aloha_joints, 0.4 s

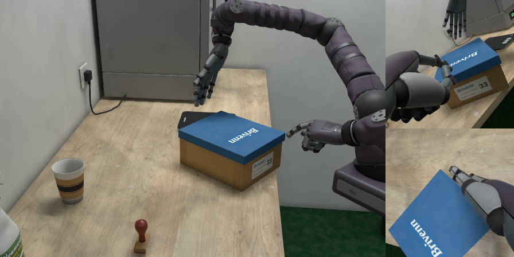R joints -48 -50 -61 94 -36 86 51, 295 -579 1132, 13 82 -55, 51 -53 -67, 31, tips 61 119 83, 27 159 110, 4 170 116, -18 161 111, -42 136 96. L joints 22 69 69 144 -143 35 81, 298 -232 1032, -4 -46 -89, -27 86 -43, 0, tips 35 -88 105, 29 -118 140, 6 -31 67, -9 -29 61, -21 -30 56. Torso joints 541. Camera 1234 427 1624, -56 -71 -43, -78 62 0
[0.386, 1.196, 1.211, 2.514, -2.494, 0.618, 1.417, 0.00, 0.035, -0.088, 0.105, 0.029, -0.118, 0.140, 0.006, -0.031, 0.067, -0.009, -0.029, 0.061, -0.021, -0.030, 0.056, -0.846, -0.871, -1.067, 1.642, -0.629, 1.499, 0.895, 0.27, 0.061, 0.119, 0.083, 0.027, 0.159, 0.110, 0.004, 0.170, 0.116, -0.018, 0.161, 0.111, -0.042, 0.136, 0.096, 0.541]

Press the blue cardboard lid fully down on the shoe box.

[0.395, 1.175, 1.223, 2.523, -2.475, 0.607, 1.417, 0.00, 0.035, -0.088, 0.105, 0.029, -0.117, 0.140, 0.006, -0.031, 0.068, -0.009, -0.029, 0.061, -0.021, -0.031, 0.056, -0.682, -0.871, -0.915, 1.920, -0.565, 1.376, 1.019, 0.27, 0.061, 0.119, 0.083, 0.028, 0.160, 0.110, 0.004, 0.170, 0.116, -0.018, 0.161, 0.111, -0.042, 0.136, 0.096, 0.541]
